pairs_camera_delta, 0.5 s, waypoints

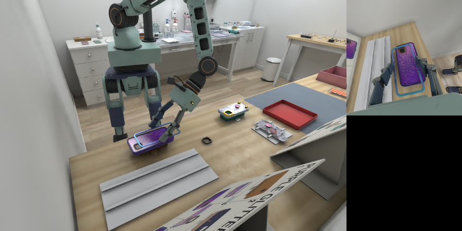R -54 52 654, -62 78 10, -50 -49 71, 78. Camera 498, 1 -82 -57

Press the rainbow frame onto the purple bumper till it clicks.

position x=-18 y=+6 z=+3 rotation rx=-0.1 ry=+0.0 rz=+0.1 grip=-9
